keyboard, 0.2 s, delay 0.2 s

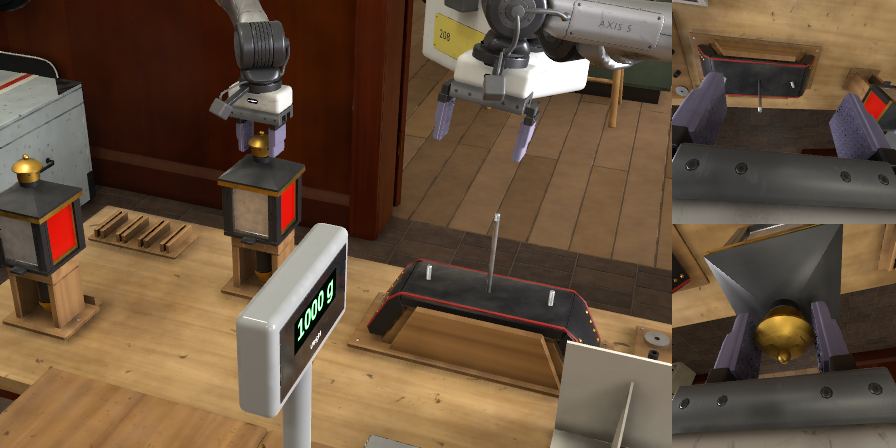R -114 593 1359, 0 100 0, -92 0 40, 46. L 196 439 1039, -14 99 -6, -91 -10 39, 94. Base. Camera 1681, 1 48 88, 100 -2 0

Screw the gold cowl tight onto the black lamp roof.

R> s1 e22 x10
